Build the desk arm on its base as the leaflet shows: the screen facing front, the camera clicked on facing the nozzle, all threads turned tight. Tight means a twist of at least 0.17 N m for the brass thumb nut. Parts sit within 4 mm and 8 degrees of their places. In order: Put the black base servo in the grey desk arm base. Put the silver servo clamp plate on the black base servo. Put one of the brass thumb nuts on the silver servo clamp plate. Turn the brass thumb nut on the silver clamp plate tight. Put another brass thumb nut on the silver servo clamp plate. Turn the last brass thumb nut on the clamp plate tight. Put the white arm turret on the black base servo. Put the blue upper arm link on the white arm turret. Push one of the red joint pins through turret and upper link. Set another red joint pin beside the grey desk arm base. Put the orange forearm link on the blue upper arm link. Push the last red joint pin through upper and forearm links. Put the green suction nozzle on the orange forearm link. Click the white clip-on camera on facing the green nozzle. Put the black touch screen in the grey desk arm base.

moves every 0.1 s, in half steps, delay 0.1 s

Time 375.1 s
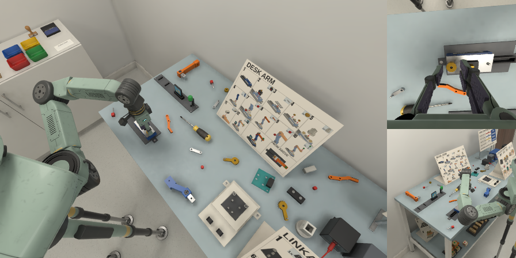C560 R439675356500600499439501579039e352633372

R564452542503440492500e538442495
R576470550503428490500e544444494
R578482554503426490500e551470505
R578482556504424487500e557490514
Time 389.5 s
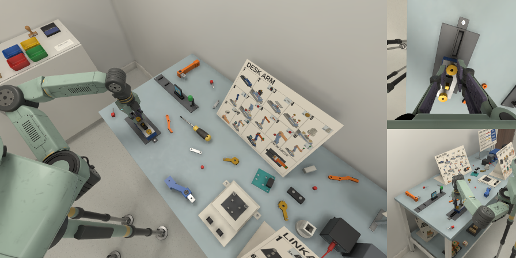C560 R423680373500600500557500582022e334621356

R502500500500616500500
R502500500500618498500
R502500500500616498500
R502500500500618500500e501524510
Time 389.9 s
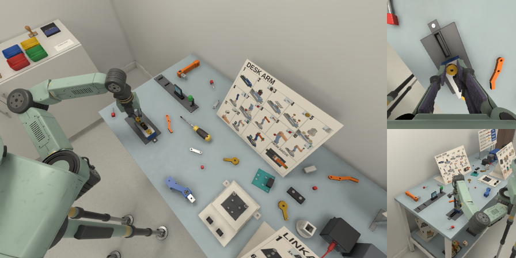C560 R423680373500600500598500517022e334631361

R502500500500618500500e501510504
R502500500500618500500e500498500
R502500500500620500500e500492498
R502500498500618500500e500494498
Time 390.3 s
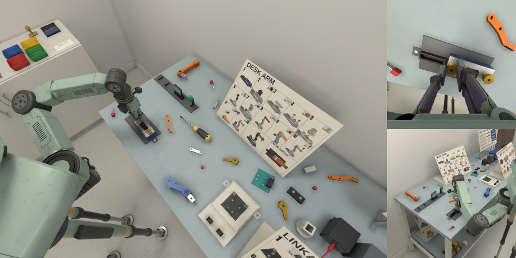C560 R423680374500600500580500439022e335635362

R502500498500618500500e502498500
R502500498500618500500e500506502
R502500498500614500500e500504502
R500500498500614500500e500506502
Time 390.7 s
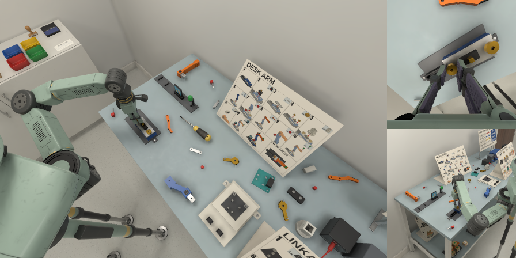C560 R423680374500600500510500400022e335634362

R500500498500618500500e500500500
R500500498500618500500e500500500
R500500498500616500500e499490496
R500500498500616500500e498502500
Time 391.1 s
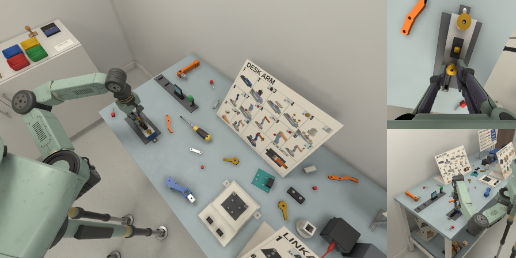C560 R423680374501600500433500426022e335635362

R500500498502616500500e500496498
R500498498502618500500e500506502
R500498498500616500500e500500500
R498498500500616500500e500508502
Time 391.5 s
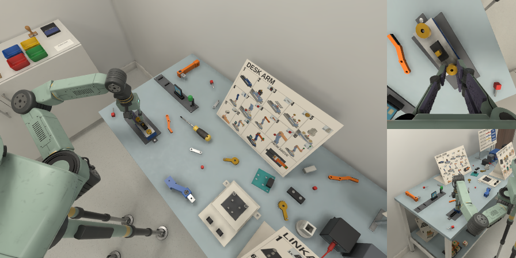C560 R423680373501600500400501499022e335634362

R498498500500616500500e500496498
R500498500502616500500e503508504
R500498500502616500500
R500498500500608500510
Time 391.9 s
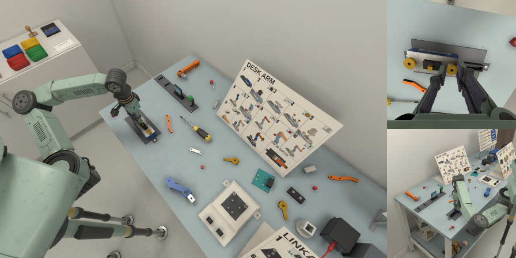C560 R423680373501600500431500572022e335635362

R500498500500572500509
hold
hold
R500502500500492500500
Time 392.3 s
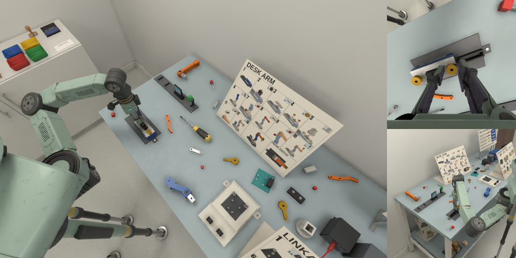C560 R423680373501600500466500594032e336642365

R500502500500454500500
R500500500500412500500e492456483
R500498500500388500500
R498498500500384500500
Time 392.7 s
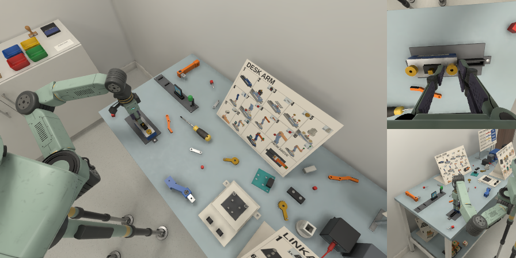C560 R423680373501600500431500572032e335638363

R498500500498384500500
R500500500500384500500e496444474
R500500500500384500500e497462480
R500500500500384498500e498480488
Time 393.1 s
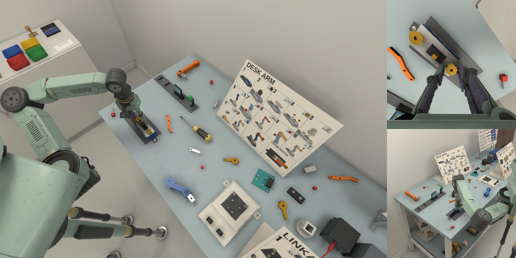C560 R423680373500600501400500498032e334626359

R500500502500382498500e498504500
R500500500500380500500e500502502
R500500500500382500500e500504502
R500500500500384500500e500504502
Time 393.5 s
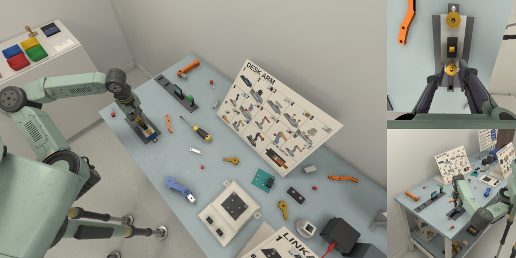C560 R423680373500600500434500425032e334625358

R500500500500382498500e500500498
R500500500500382498500e500504500
R500498500500384500500e499492496
R500500500498384500500e500498500
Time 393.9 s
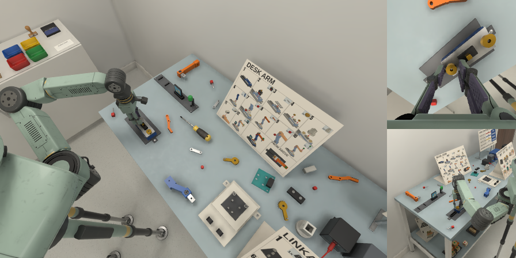C560 R423680373501600501512500401032e334625357

R500500500498382500500e500494498
R500500500500380500500e500502502
R500500500500382500500e500504502
R500500500500382500500e500500500
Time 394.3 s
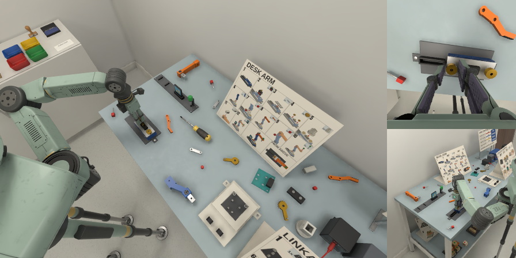C560 R423680373500600500582500442032e334624357

R500500500500384500500e500504502
R500500500500382500500e500500500
R500500500500384500500e500500500
R500500500500380500500e500504502
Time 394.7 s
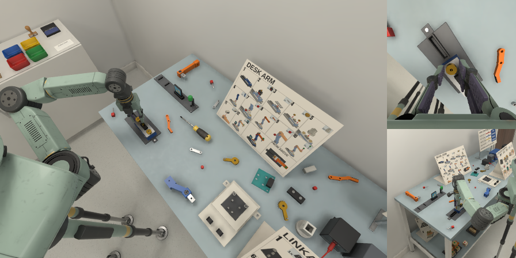C560 R423680373500600500598500521032e334625358

R500500500500382500500e500500500
R500500500500390500500
R500500500500430500500
R500500498500470498500
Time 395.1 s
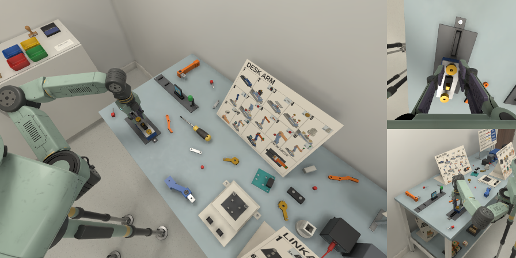C560 R423680373500600501554499584032e334623357

R500500500
R500500500500500500469
hold
hold
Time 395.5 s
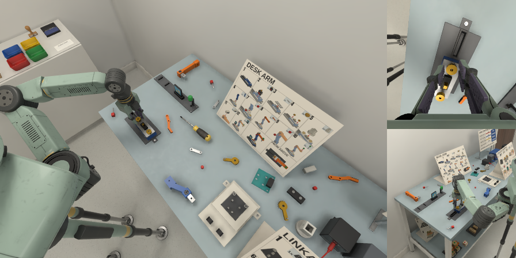C560 R423680373500600501549499587030e334621355

hold
R500500500
hold
hold
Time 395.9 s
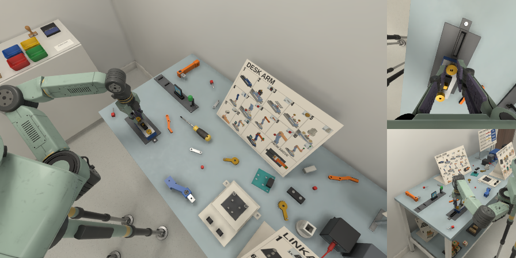C560 R423680373500600501549499587023e334621356

hold
R500500500500546500500
R500500500500594500500e499550524
R502500500500618500500
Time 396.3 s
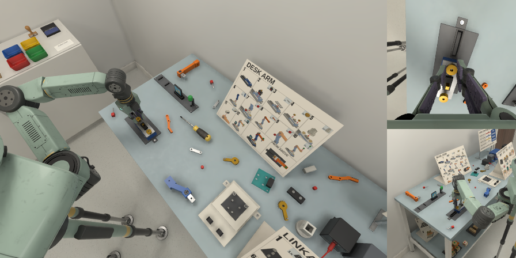C560 R423680373500600501566499575022e334622356

R502500500500616500500
R502500500500618500500
R502500500500616500500e501522510
R502500500500616500500e501508504
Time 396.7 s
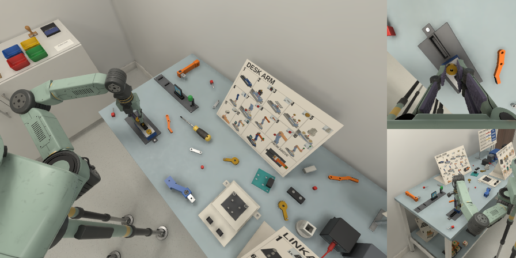C560 R423680373500600501600500501022e335633362

R500500500500616500500e500500500
R500500498500618500500e500508502
R500500498500620500500e500502500
R500500498500618500500e499492496
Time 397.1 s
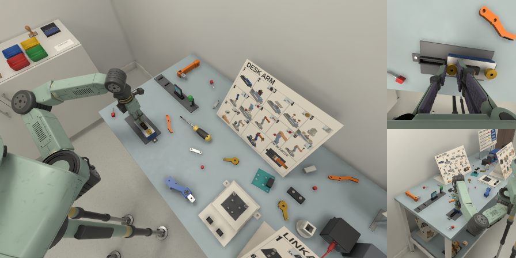C560 R423680373501600501569500428022e335635362

R500500498500620500500e504496499
R500498498500616502500e500496500
R500498498500618502500e503504504
R500498498500620500500e502498500
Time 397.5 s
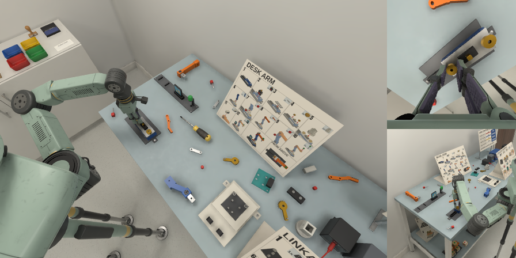C560 R423680373501600500493500400022e335634362

R500498498500620500500e502502502
R500498498500618500500e499490496
R500498500500616500500e500502502
R500498500500620500500e498496498
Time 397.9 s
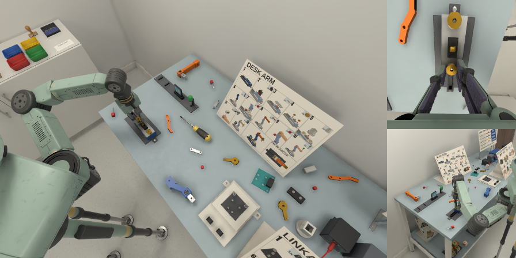C560 R423680373501600500421500439022e335634362

R500498500502616500500e503508504
R500498500502616500500e500498498
R500498500502618500500e500500500
R500498500500616500500e500494498
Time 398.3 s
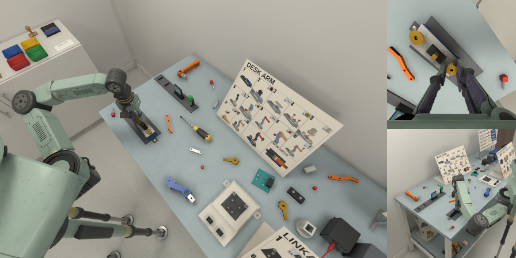C560 R423680373500600500401500517022e335635362

R500498500500620500500e503512506
R500498500500620500500
R500498500502608500510
R500498500502574500509
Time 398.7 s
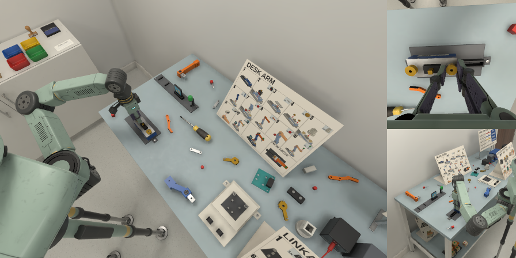C560 R423680373500600500446500584022e335637363

hold
hold
R500500500498492500500
R500500500498454500500
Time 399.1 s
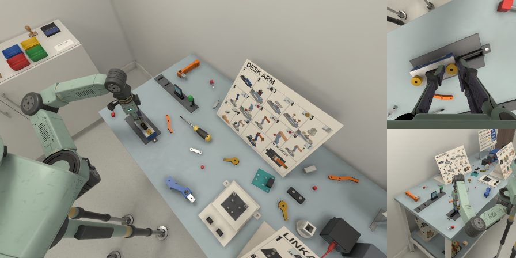C560 R423680373500600501466500594031e336642365

R500500500500412500500e492458483
R500500500500386500500
R500500500500380500500
R500500500500380500500
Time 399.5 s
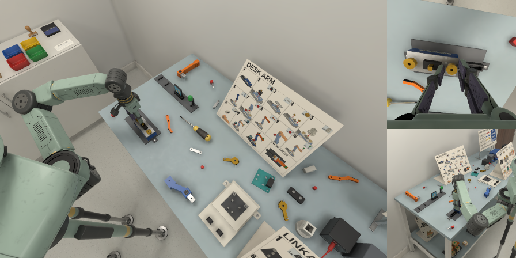C560 R423680373500600500418500557031e335635362

R500500500500382500500
R498500500500384498500e495464480
R498500500500384498500e496480486
R500500500500382498500e498500498
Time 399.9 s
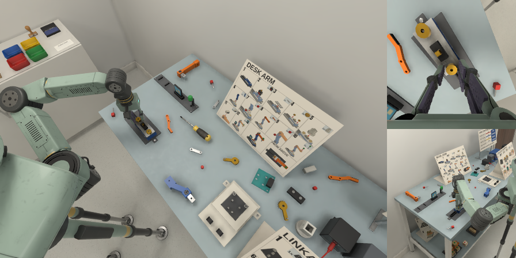C560 R423680373500600500403500477031e334625358

R500500500500384500500e500502502
R500498500500384500500e500504502
R500500500500382500500e501492496
R500500500500380500500e500496498
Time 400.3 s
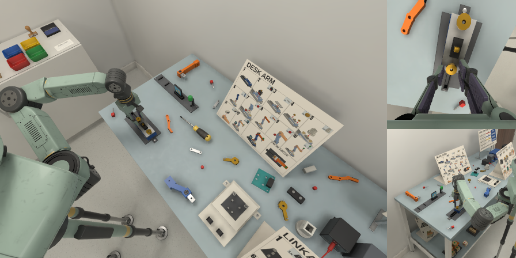C560 R423680373500600501451501413031e334625358

R500500500500382500500e500498500
R500500500500382498500e500500500
R500500500500382498500e498508502
R500500500498380500500e500502502
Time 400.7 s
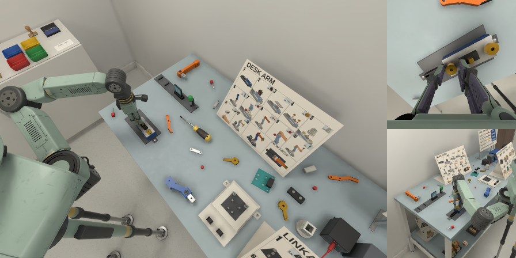C560 R423680373500600501532500405031e334624357

R500500500498382500500e500502502
R500500500500382500500e500504502
R500500500500382500500e500498498
R500500500500382500500e500504502
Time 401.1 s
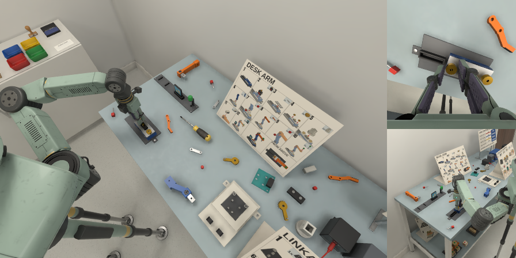C560 R423680373501600500591500459031e334625358

R500498500500380500500e501490496
R500500500500382500500e500498500
R500500500500380500500e499494496
R502500500500384498500e500502500
